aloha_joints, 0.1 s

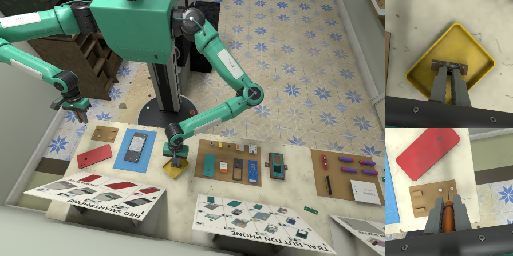R joints 103 56 -117 134 -116 70 83, 476 -232 958, 33 0 -94, 0 -100 0, 15. L joints 55 48 -72 107 -128 79 56, 586 234 839, 27 -1 -96, -2 -100 0, 9. Torso joints 658. Base. Camera 877 368 1751, -48 -8 -88, -14 99 -2
[0.958, 0.831, -1.256, 1.873, -2.230, 1.386, 0.982, 0.08, 1.805, 0.979, -2.046, 2.338, -2.030, 1.222, 1.455, 0.13, 0.658, 0.000, 0.000, 0.000]

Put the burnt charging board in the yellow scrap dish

[0.958, 0.831, -1.255, 1.872, -2.229, 1.386, 0.981, 0.21, 1.805, 0.979, -2.046, 2.338, -2.030, 1.222, 1.455, 0.00, 0.658, 0.000, 0.000, 0.000]
